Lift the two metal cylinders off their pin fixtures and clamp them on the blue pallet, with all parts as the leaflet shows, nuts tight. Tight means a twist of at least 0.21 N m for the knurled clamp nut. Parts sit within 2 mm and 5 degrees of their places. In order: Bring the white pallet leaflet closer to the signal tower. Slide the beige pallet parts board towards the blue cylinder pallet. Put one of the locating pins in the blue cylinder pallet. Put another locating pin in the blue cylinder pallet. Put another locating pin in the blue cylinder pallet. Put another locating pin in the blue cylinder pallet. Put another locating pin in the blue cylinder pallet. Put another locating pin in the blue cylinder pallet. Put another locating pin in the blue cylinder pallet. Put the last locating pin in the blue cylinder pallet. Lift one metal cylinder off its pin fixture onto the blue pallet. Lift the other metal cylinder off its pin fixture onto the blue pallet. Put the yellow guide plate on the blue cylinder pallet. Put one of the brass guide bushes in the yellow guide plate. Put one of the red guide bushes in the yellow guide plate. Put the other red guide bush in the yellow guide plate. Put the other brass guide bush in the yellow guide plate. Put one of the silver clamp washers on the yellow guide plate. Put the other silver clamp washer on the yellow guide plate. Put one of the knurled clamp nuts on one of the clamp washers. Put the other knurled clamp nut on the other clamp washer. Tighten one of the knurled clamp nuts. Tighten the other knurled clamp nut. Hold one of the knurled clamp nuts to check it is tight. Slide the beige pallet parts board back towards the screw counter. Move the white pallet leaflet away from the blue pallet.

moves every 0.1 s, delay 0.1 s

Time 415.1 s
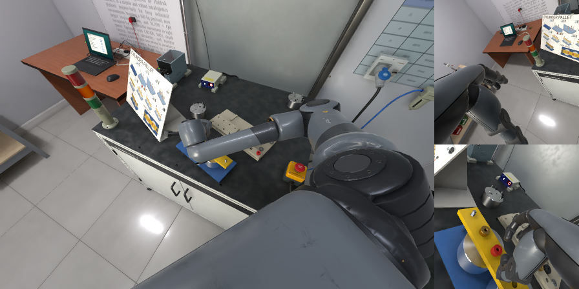C554 R489639361501600508523492597015t517524607i526567609m506545565r487542558e573580328 L372532270500600499547499412096t517513622i529394623m506393625r482393621e386544181 E472554

R553509497499500500500m500500506r500499505e545477484
R554512496498500500500m500499505r500499504e543475481
R553513496r500499503e539473479
R552513496499500500500m500500502
R552512497499500500500m500500501r500500501
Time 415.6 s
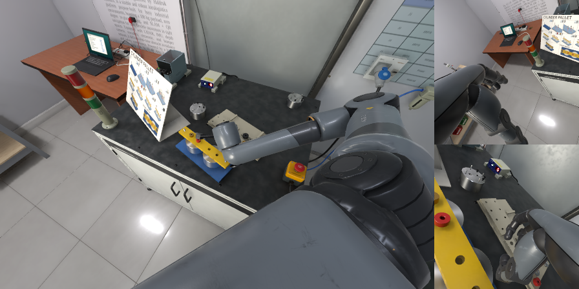C554 R516644359500600506523494597015t517524607i526568609m506544574r487541565e595568319 L372532270500600499547499412096t517513622i529394623m506393625r482393621e386544181 E472554

R552513497498500500500r500500501
R553514497
R551515497499500500500
R543515497499500500500
R532514497
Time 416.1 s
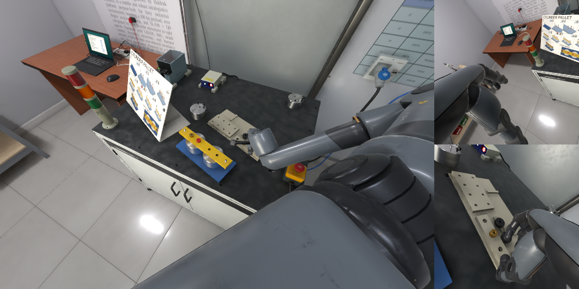C554 R544651357500600504522496597015t517524607i526568609m506544575r487540567e608552308 L372532270500600499547499412096t517513622i529394623m506393625r482393621e386544181 E472554

R519513498
R510512500
R503508500
R501502500
hold
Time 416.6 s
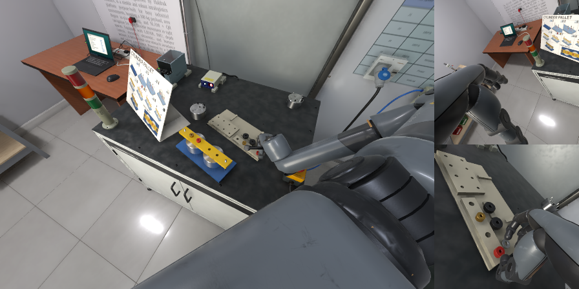C554 R554658356500600504522496597015t517524607i526568609m506544575r487540567e610550305 L372532270500600499547499412096t517513622i529394623m506393625r482393621e386544181 E472554

hold
R500500500
R500503500
R500505501499500500500
R500506501
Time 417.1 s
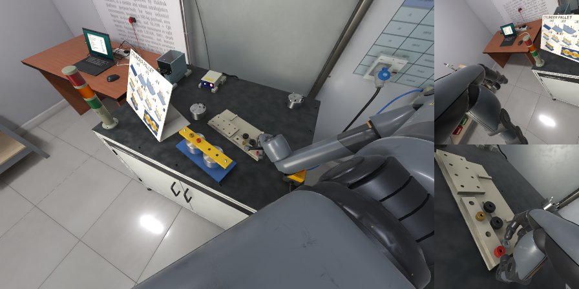C554 R554658356500600504522496597015t517524607i526568609m506544575r487540567e610550305 L372532270500600499547499412096t517513622i529394623m506393625r482393621e386544181 E472554

R500505500
R500506500
R500506500
R500506500
R500506500
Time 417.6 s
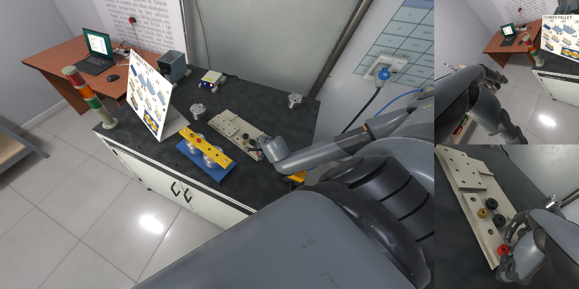C554 R554661357500600503522497597015t517524607i526568609m506544575r487540567e609553306 L372532270500600499547499412096t517513622i529394623m506393625r482393621e386544181 E472554

R500505500
R500505500
R500505500
hold
R500501500
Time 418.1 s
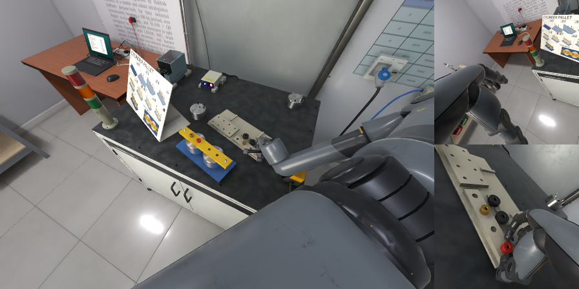C554 R554664357500600503522497597015t517524607i526568609m506544575r487540567e609556306 L372532270500600499547499412096t517513622i529394623m506393625r482393621e386544181 E472554

R500500500
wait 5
Rt500504500i499495500
Rt500505500
Ri499495500
Ri499495500
Ri499495500
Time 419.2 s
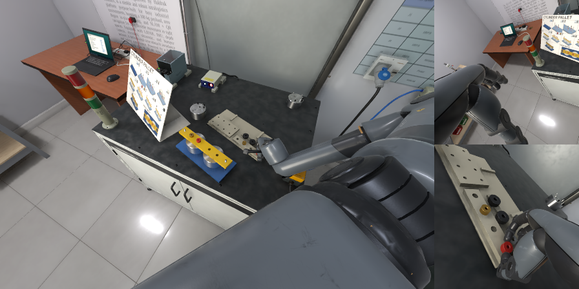C554 R554664357500600503522497597009t517528607i525563609m506544575r487540567e609556306 L372532270500600499547499412096t517513622i529394623m506393625r482393621e386544181 E472554

Rt500497500i500499500
R500501500t501501499i500497498m500500499r500500499
R500502499t501506497i500494496m500500497r500500497
Rt501510496i499492495
Rt501508497m500500497r500500497
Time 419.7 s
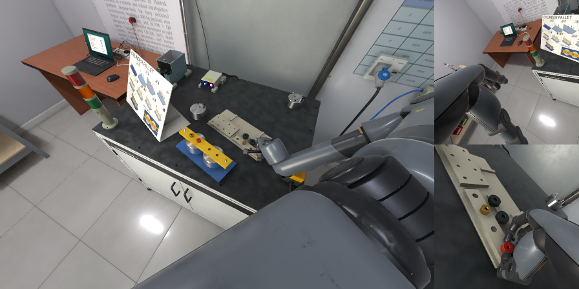C554 R554664357500600503522497597007t517529607i525560609m506544574r487540566e609556306 L372532270500600499547499412096t517513622i529394623m506393625r482393621e386544181 E472554

R501501500t501509498i499490496m500500497r500500497
Rm500500497r500500497
Rm500500497r500500497
Rm500500497r500500497
hold
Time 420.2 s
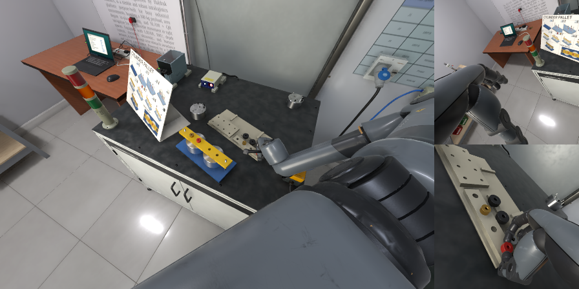C554 R554664357500600503522497597006t517530607i525560609m506544569r487540561e609556306 L372532270500600499547499412096t517513622i529394623m506393625r482393621e386544181 E472554

Rt502509497m500500497r500501497
hold
hold
R500495500m500501498r500501499
R500489500
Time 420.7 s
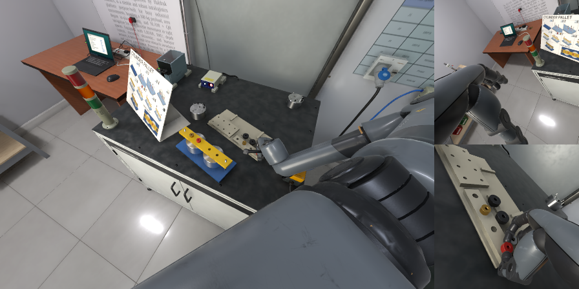C554 R554664357500600503522497597006t517530607i525560609m506544565r487541557e609556306 L372532270500600499547499412096t517513622i529394623m506393625r482393621e386544181 E472554

R494480499
R486474498
R471474497
R457477496
R449480495
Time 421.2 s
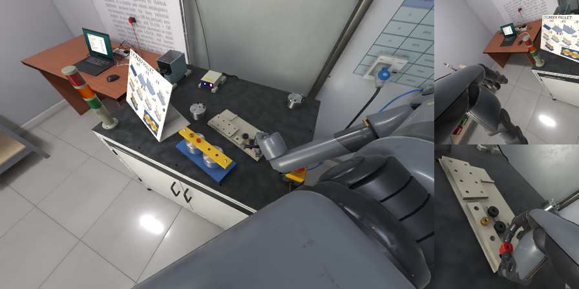C554 R547654356500600503522497597006t517530607i525560610m506545564r487542557e609552307 L372532270500600499547499412096t517513622i529394623m506393625r482393621e386544181 E472554

R447481495
R448482495501501500500e478531520
R448483494e472531522
R448484493e467531522
R449485494e464530520
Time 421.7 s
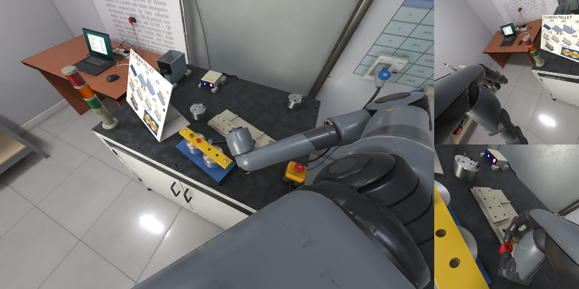C554 R520644353500600503523497597006t517530607i525560610m506545564r487542557e599567316 L372532270500600499547499412096t517513622i529394623m506393625r482393621e386544181 E472554

R455489495e465525517
R464494496
R477501497
R488506498
R496506499
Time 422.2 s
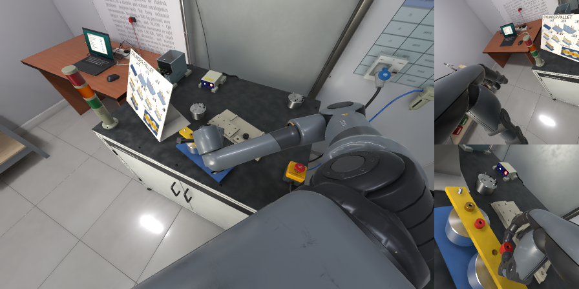C554 R499640351500600503524497597006t517530607i525560610m506545564r487542557e583579324 L372532270500600499547499412096t517513622i529394623m506393625r482393621e386544181 E472554

hold
hold
hold
hold
R499501500
R499503500
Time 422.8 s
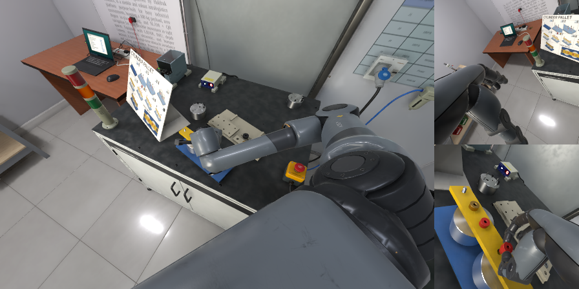C554 R497642350500600503523497597006t517530607i525560610m506545564r487542557e581580324 L372532270500600499547499412096t517513622i529394623m506393625r482393621e386544181 E472554

R500504500
R500504500
R500504500
R500504500
R500505499
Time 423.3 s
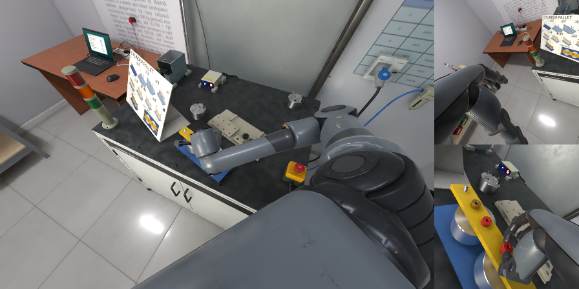C554 R497643351500600503523497597006t517530607i525560610m506545564r487542557e581581324 L372532270500600499547499412096t517513622i529394623m506393625r482393621e386544181 E472554

R500505500
R500504500
R500503500
R500502500
hold
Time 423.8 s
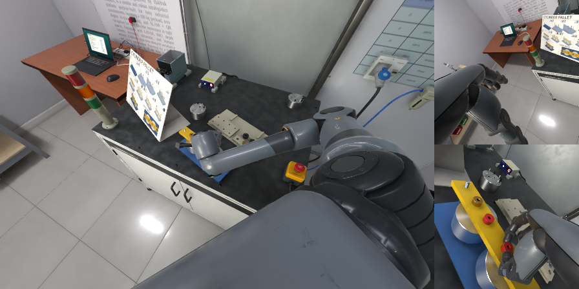C554 R497646351500600503523497597006t517530607i525560609m506545564r487542557e580582323 L372532270500600499547499412096t517513622i529394623m506393625r482393621e386544181 E472554

hold
Rt501504499i500495497
Rt500500501i500499500
R500500500t500499500i500501500
R500499500t500498500i500502500
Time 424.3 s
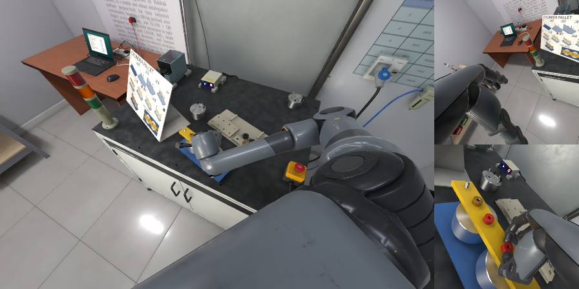C554 R497646351500600503523497597007t516529607i525560610m506545564r487542557e580582323 L372532270500600499547499412096t517513622i529394623m506393625r482393621e386544181 E472554

R500496500t500498500i500502500
R501491501t500497500i500503500
R504486502500498500500t501494500i501507500m500499504r500499504
R510485505500496500500t501496500m500500506r500498506
R523493511500492500500t501499500m500500506r500498506e526474495
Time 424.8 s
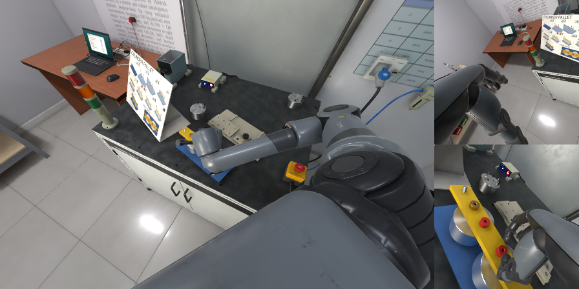C554 R498641351500600503521497598015t517524607i526566610m506544566r487541559e582581323 L372532270500600499547499412096t517513622i529394623m506393625r482393621e386544181 E472554

R535503518500488500500i500501499m500500506r500499506e536466489
R541511521500485500500m500499505e538465483
R543515521499485500500m500499504r500500503e534465481
R542516521499485500500e527467482
R541517521500485500500e522470483
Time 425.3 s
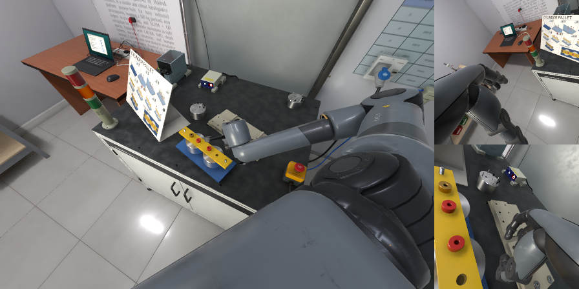C554 R517645361500600503498497600015t517524607i526568609m506543574r487540566e598565317 L372532270500600499547499412096t517513622i529394623m506393625r482393621e386544181 E472554

R540517520500485500500
R538518519500486500500
R532517516500489500500
R524515512500492501500
R513513507500496501500
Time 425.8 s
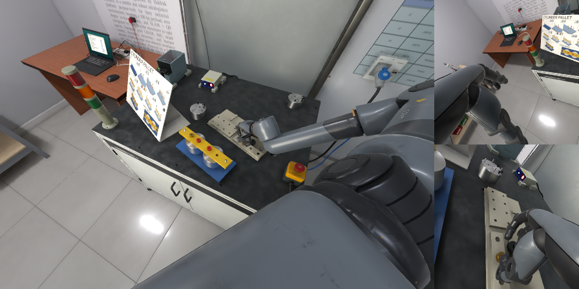C554 R536654371500600503474497596015t517524607i526568609m506543574r487540566e606554310 L372532270500600499547499412096t517513622i529394623m506393625r482393621e386544181 E472554

R506512503500498500500
R502507500
hold
R500500500
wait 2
R500502500
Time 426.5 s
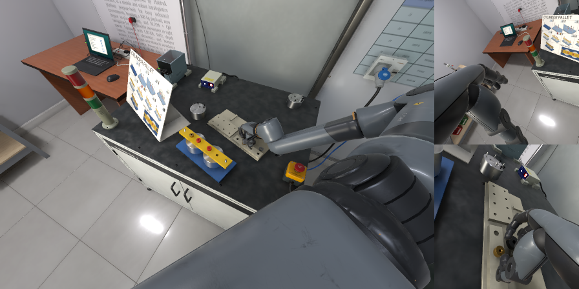C554 R539658372500600503471497596015t517524607i526568609m506543574r487540566e607555310 L372532270500600499547499412096t517513622i529394623m506393625r482393621e386544181 E472554

R500505500
R499506500
R499505500
R499505500
R500506500
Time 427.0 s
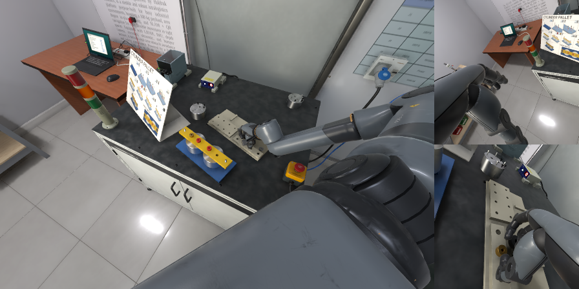C554 R539660372500600503471497596015t517524607i526568609m506543574r487540566e606557310 L372532270500600499547499412096t517513622i529394623m506393625r482393621e386544181 E472554

R500506500
R500506500
R500506500
R500505500
R500505500
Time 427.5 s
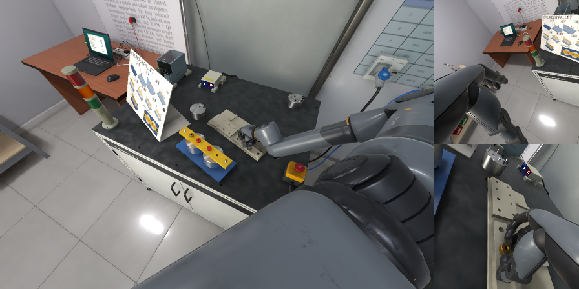C554 R539663372500600503471497596015t517524607i526568609m506543574r487540566e606560310 L372532270500600499547499412096t517513622i529394623m506393625r482393621e386544181 E472554

hold
R500500500
hold
Rt500500501
hold
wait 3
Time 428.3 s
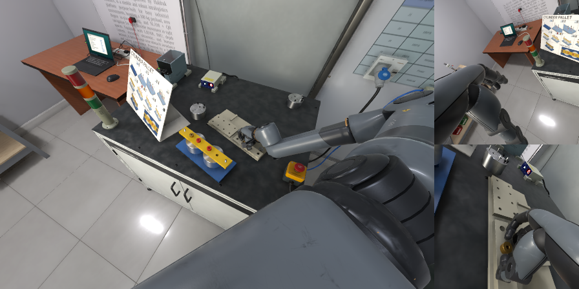C554 R539664372500600503471497596015t517525608i526568609m506543574r487540566e605561310 L372532270500600499547499412096t517513622i529394623m506393625r482393621e386544181 E472554

Rt500505500i500495500
hold
hold
Ri500495500
Ri500495500
Rt500497500i500495500
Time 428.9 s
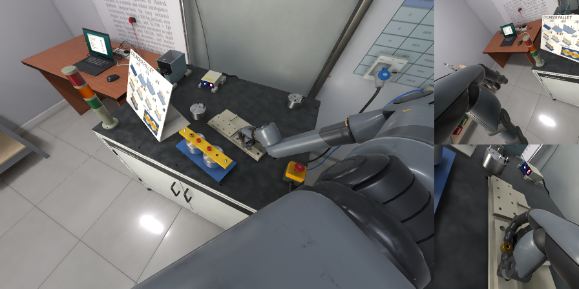C554 R539664372500600503471497596008t517529608i525563609m506543574r487540566e605561310 L372532270500600499547499412096t517513622i529394623m506393625r482393621e386544181 E472554

Rt500500499i500499499
R500501500t501505498i500496497m500500498r500501498
Rt501510497i499494496m500500497r500500497
R500501500t501509497
R500501500t501510497i499491496m500500497r500500497
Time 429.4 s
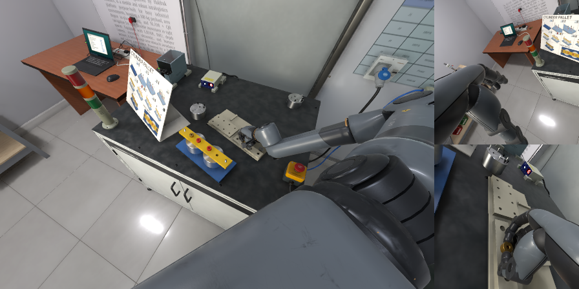C554 R539664372500600503471497596006t517530607i525560608m506543572r487540564e605561310 L372532270500600499547499412096t517513622i529394623m506393625r482393621e386544181 E472554

R500502500m500500497r500500497
Rm500500497
Rm500500497r500500497
hold
Rm500500497r500501497
hold
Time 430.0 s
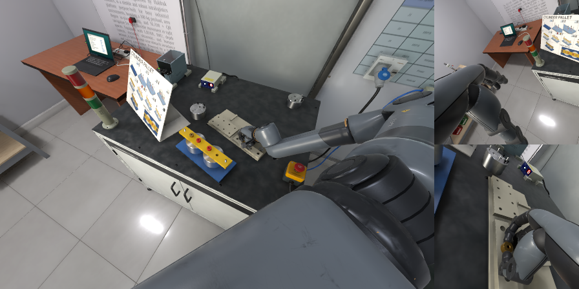C554 R538664372499600503471497596005t516530607i525560608m506544568r487540559e605561310 L372532270500600499547499412096t517513622i529394623m506393625r482393621e386544181 E472554

hold
R500496500m500501498r500501499
R500490500
R500482500
R498476498500501500500
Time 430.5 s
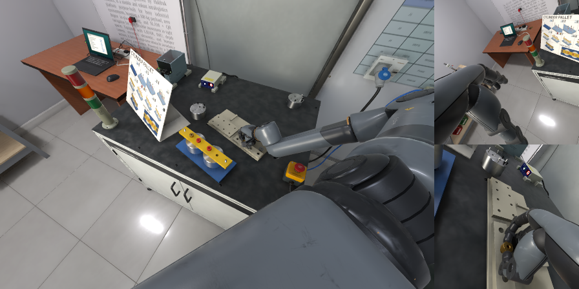C554 R538662372499600503471497596005t516531607i525560609m506544564r487542557e606560310 L372532270500600499547499412096t517513622i529394623m506393625r482393621e386544181 E472554

R488472489500505500500
R478470481500510500500
R471473476500513500500
R468478472500515499500
R465482470500516499500
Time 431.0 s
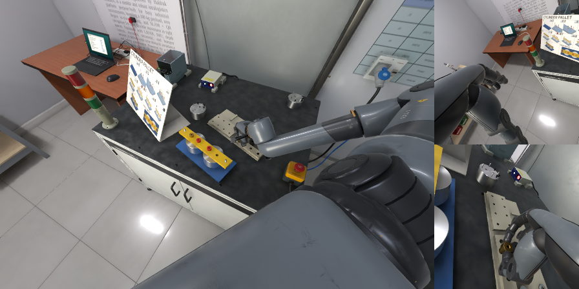C554 R529647364499600503486497599005t516531607i525560609m506545564r487542557e606554310 L372532270500600499547499412096t517513622i529394623m506393625r482393621e386544181 E472554

R465483469500516500500e483527515
R465486470500516500500e476532518
R466488471500515500500
R472492475499512499500
R478496481500510499500
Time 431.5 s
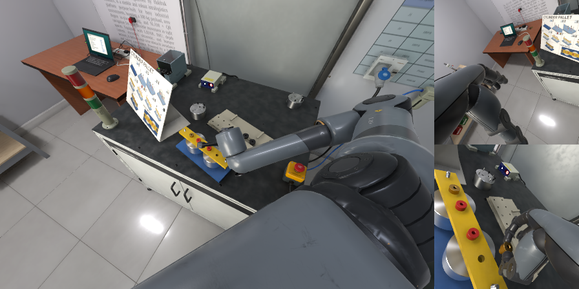C554 R511640348500600503515497599005t516531607i525560609m506545564r487542557e597569317 L372532270500600499547499412096t517513622i529394623m506393625r482393621e386544181 E472554

R486503488500506500500
R493507493500503500500
R497506497
Rt503508497i499490494r500501499
hold
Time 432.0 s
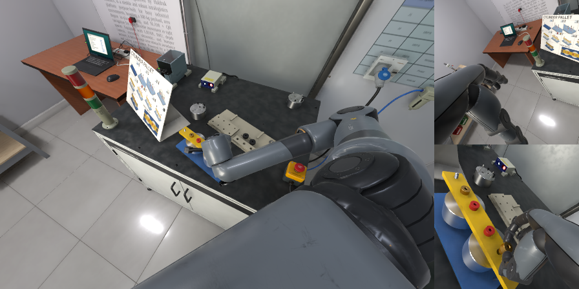C554 R505642343501600503523497597005t516531607i525560609m506545564r487542557e589579320 L372532270500600499547499412096t517513622i529394623m506393625r482393621e386544181 E472554

hold
R500500500501500499500
R499500499504500497500
R499501499505500496500
R499503500
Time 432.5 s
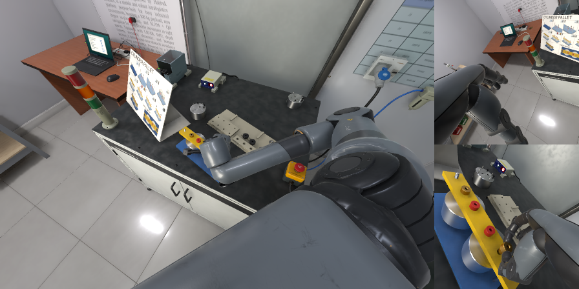C554 R505642343504600506522493597005t517530607i525560609m506545564r486543556e587580320 L372532270500600499547499412096t517513622i529394623m506393625r482393621e386544181 E472554

R500505500
R500505500
R500505500
R500506500
R500507499
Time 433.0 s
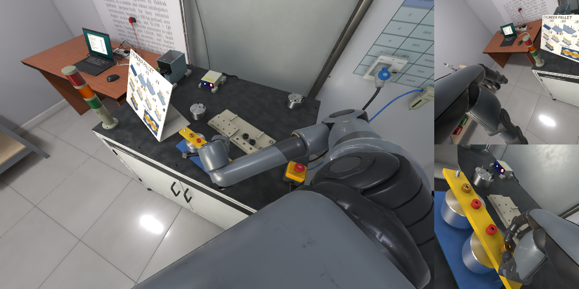C554 R505643343505600508522491597005t517530607i525560608m506545564r486543556e586582320 L372532270500600499547499412096t517513622i529394623m506393625r482393621e386544181 E472554

R500499500
hold
hold
hold
hold
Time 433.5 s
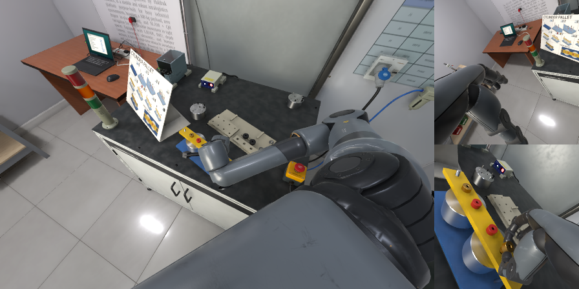C554 R505644343505600508522491597005t516530607i525559608m506545564r486543556e586582320 L372532270500600499547499412096t517513622i529394623m506393625r482393621e386544181 E472554

hold
hold
R500498500499500498500
R499497499498500496500
R499498499498500495500
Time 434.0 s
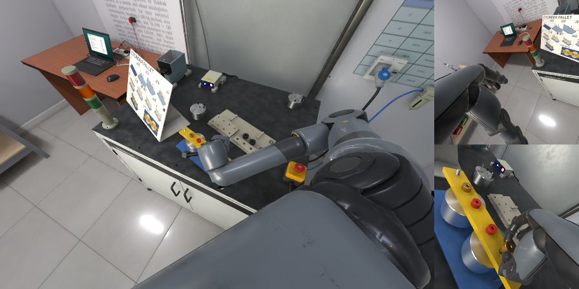C554 R505643343507600507522492597005t516530607i525559608m506545564r486543556e586582320 L372532270500600499547499412096t517513622i529394623m506393625r482393621e386544181 E472554

R499500499498500495500
R500502500
R500504500t503509496i499492496
R500504500
R500504500
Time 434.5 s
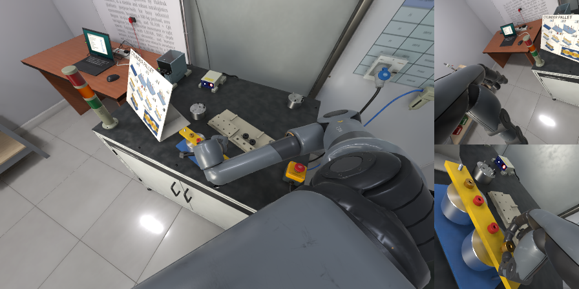C554 R505644343512599504522493597005t516530607i525559608m506545564r486543556e583583321 L372532270500600499547499412096t517513622i529394623m506393625r482393621e386544181 E472554

R501504500
R501506500
R500500500
hold
hold
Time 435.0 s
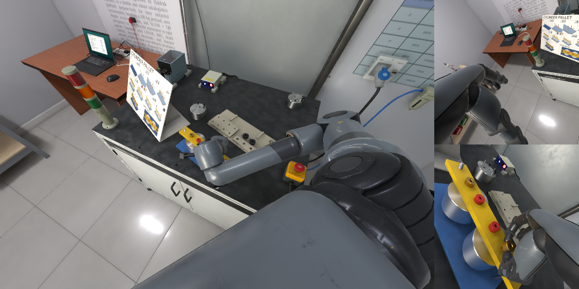C554 R505644343512599504522493597005t517530607i525559608m506545564r486543556e583584321 L372532270500600499547499412096t517513622i529394623m506393625r482393621e386544181 E472554

hold
hold
hold
hold
R501502500500500499500
R501504500
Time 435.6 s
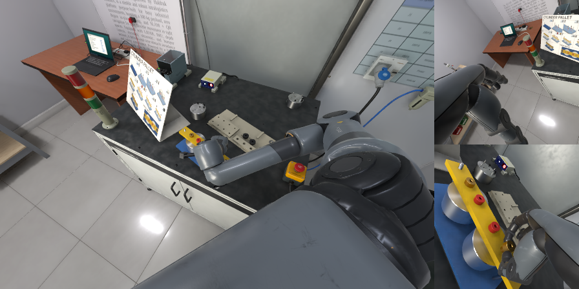C554 R505645343512599505522493597005t517530607i525559608m506545564r486543556e583584321 L372532270500600499547499412096t517513622i529394623m506393625r482393621e386544181 E472554

R501505499
R501506499
R500500500
Rt502508498i499492497
Rt502507499
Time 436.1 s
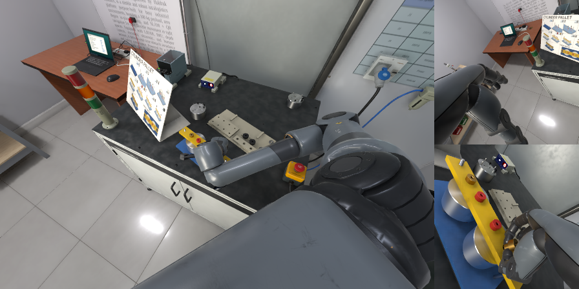C554 R505646343513599504522493597000t518534605i525556606m506545564r486543556e583584321 L372532270500600499547499412096t517513622i529394623m506393625r482393621e386544181 E472554

hold
Rt502508498i499492497
Rt502509497
R500499500
R500495500i499491495
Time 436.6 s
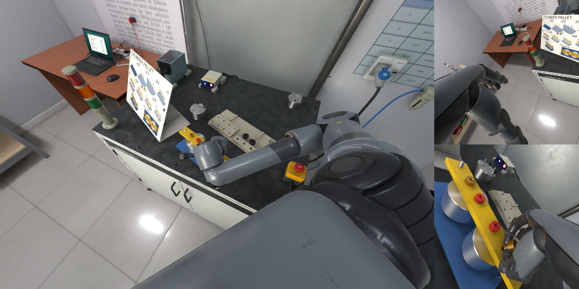C554 R505645343513599505522493597000t518534607i525555608m506545564r486543556e583584321 L372532270500600499547499412096t517513622i529394623m506393625r482393621e386544181 E472554

R500491500501500499500
R504488497501500497500
R508487492501500494500
R513491488502501491500
R514496485502500489500e493494507
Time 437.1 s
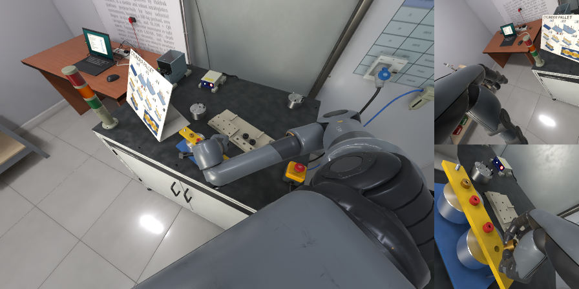C554 R507640341517598506521490597000t517534607i525555608m506545564r486543556e583583321 L372532270500600499547499412096t517513622i529394623m506393625r482393621e386544181 E472554

R511500485501499490500e485475521
R511501491501500491500e480461528
R510503496501501493500e485471520
R506503499e493488508
R503502499
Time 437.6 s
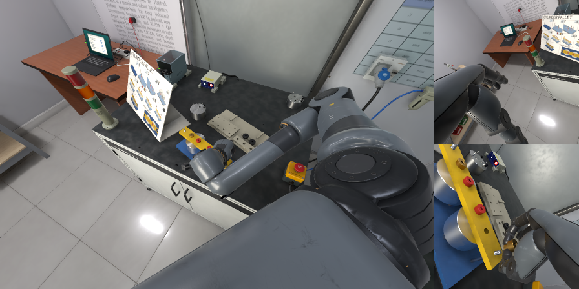C554 R514640336533594509519484597000t517534607i525555608m506545564r486543556e576572330 L372533270500600499547499412096t517513622i529394623m506393625r482393621e386544181 E472554

hold
R501500499500500499500
hold
hold
hold
